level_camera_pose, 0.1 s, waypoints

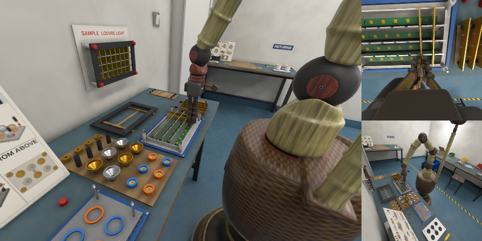R 79 365 656, 0 100 0, 35 0 94, 2. Base. Camera 412, 4 50 86, 100 -7 0
R520591414500600500535500594002 B500500500

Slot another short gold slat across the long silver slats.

R520591414500600500535500594009 B501500500
